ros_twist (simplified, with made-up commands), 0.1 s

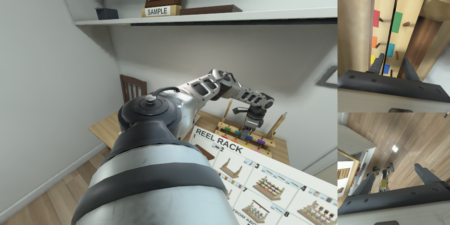R 386 -314 264, 0 0 -100, 0 -100 0, 110. L 543 438 90, 0 0 -100, 70 71 0, 52. Base. Head 80 37. Camera 55 86 561, 14 79 -60, 98 -17 0

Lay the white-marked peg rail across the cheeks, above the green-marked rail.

right_twist: {linear: {x: 0.000, y: 0.000, z: 0.000}, angular: {x: 0.00, y: 0.00, z: 0.00}}
right_gripper: {position: 0.110}
left_twist: {linear: {x: -0.001, y: -0.001, z: 0.026}, angular: {x: 0.00, y: 0.00, z: 0.00}}
left_gripper: {position: 0.052}
cmd_vel: {linear: {x: 0.000, y: 0.000}, angular: {z: 0.00}}
head: {pan: 0.00, tilt: 0.00}
